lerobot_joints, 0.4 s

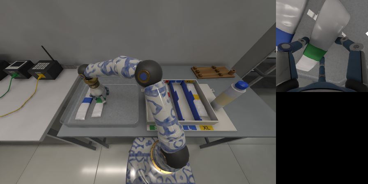R joints -23 39 45 83 -32 70 161, 390 402 21, 4 -3 -100, 3 -100 3, 76, tips 0 -47 147, 40 24 147, -38 22 146. Torso joints 462. Base. Head 0 52. Camera 16 151 568, 62 0 -78, 0 -100 0
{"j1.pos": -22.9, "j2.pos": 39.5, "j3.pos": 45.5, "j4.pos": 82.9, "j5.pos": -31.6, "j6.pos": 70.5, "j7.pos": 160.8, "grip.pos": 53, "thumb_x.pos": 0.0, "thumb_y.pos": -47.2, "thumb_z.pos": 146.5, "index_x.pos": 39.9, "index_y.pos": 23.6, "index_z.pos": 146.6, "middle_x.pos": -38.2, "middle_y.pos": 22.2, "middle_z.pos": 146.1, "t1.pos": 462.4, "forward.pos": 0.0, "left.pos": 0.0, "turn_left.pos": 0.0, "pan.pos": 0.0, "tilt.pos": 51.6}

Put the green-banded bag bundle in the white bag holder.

{"j1.pos": -22.9, "j2.pos": 38.5, "j3.pos": 45.8, "j4.pos": 81.7, "j5.pos": -30.7, "j6.pos": 72.3, "j7.pos": 160.1, "grip.pos": 39, "thumb_x.pos": 0.0, "thumb_y.pos": -40.8, "thumb_z.pos": 145.4, "index_x.pos": 32.3, "index_y.pos": 18.4, "index_z.pos": 145.4, "middle_x.pos": -31.3, "middle_y.pos": 18.0, "middle_z.pos": 145.0, "t1.pos": 462.5, "forward.pos": 0.0, "left.pos": -0.1, "turn_left.pos": 0.0, "pan.pos": -0.1, "tilt.pos": 51.5}
